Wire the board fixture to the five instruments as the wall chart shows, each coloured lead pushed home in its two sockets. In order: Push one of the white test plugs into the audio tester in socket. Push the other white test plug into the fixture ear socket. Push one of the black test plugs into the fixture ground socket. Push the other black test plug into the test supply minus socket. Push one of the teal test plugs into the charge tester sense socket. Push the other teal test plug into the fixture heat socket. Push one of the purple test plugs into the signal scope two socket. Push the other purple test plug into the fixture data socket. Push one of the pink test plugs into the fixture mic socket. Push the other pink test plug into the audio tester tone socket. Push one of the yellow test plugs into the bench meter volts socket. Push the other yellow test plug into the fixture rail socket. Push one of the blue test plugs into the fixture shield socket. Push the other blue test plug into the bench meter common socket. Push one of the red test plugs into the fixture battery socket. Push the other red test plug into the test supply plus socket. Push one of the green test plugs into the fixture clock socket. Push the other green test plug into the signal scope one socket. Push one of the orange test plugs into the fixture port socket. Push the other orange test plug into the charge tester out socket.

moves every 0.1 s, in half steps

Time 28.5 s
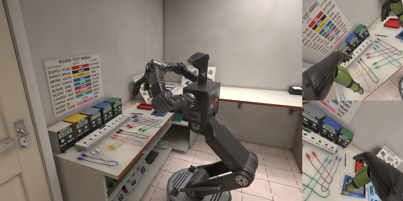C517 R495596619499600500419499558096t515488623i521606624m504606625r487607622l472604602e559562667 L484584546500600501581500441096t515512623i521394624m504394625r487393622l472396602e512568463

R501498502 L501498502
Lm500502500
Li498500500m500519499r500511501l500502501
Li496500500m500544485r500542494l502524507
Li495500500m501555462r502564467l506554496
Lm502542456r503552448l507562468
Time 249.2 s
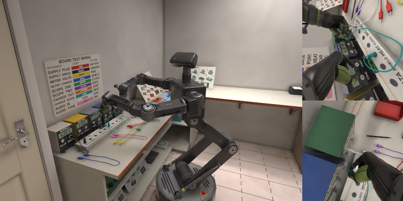C517 R422637615440572465536563569000t515536625i516558626m507544564r490543556l478542551e475586678 L404630574435576504478486403012t515472624i515434625m506456574r490460566l478461559e492600513

R490508493
R493502498
hold
hold
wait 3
R500498500
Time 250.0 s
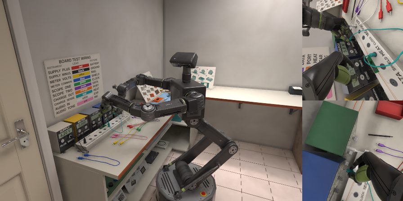C517 R420639614440572465536563568001t515536625i516558626m506545563r490543556l478542551e474587677 L404630574435576504478486403012t515472624i515434625m506456574r490460566l478461559e492600513

R498496501
R495496504
R492496503
R494498502
R496498501t502513496i502486495
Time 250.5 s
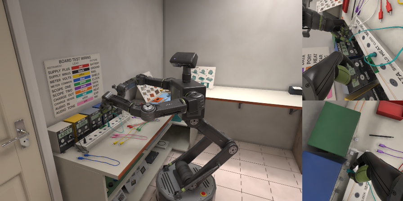C517 R419638615440572465536563568000t514536625i516558626m506545563r490543556l478542551e474587677 L404630574435576504478486403012t515472624i515434625m506456574r490460566l478461559e492600513

Rt503515495i503484494
R497498502t503517495i503482494
Rt504519494i503480493
Rt504520493i503478491
Rt505522492i504476490
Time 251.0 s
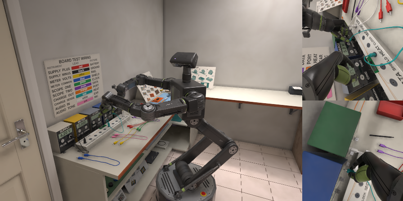C517 R419639615441572465536563568000t513537625i516558627m506545563r490543556l478542551e474587677 L404630574435576504478486403012t515472624i515434625m506456574r490460566l478461559e492600514

hold
Rt506521492
Rt508521492
Rt509518493i500480491
R502496499t510520492i500478490
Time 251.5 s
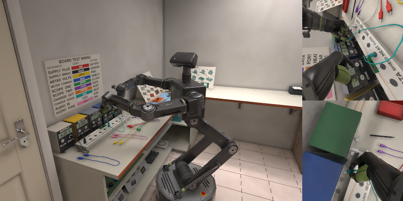C517 R418639615440572465536563568000t511538624i519557627m506545563r490543556l478542551e474587677 L404630574435576504478486403012t515472624i515434625m506456574r490460566l478461559e492600513

Rt510518494i500480492
R506498498t510517494i500482493
R509498496t510519493i500480492
R510498497t510522492i504478491
R508498497t506516495i503484495r500501499e499490496
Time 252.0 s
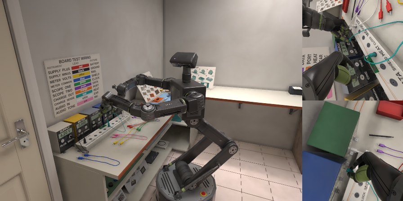C517 R419638615440572465536563568000t518537625i516558626m506545563r490543556l478542551e474587677 L404630574435576504478486403012t515472624i515434625m506456574r490460566l478461559e492600513

R506498498t501512496i502488496e499490496
Rt498511497e500500500
Rt497511497
hold
hold
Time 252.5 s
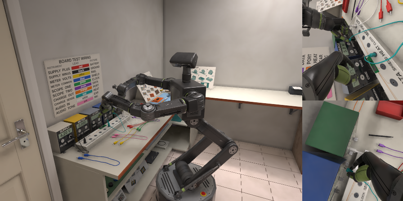C517 R420639615440572465536563568001t518536626i516558626m506545563r490544556l478542551e475586677 L404630574435576504478486403012t515472624i515434625m506456574r490460566l478461559e492600513

hold
hold
R502496496
hold
R503496498t499513496
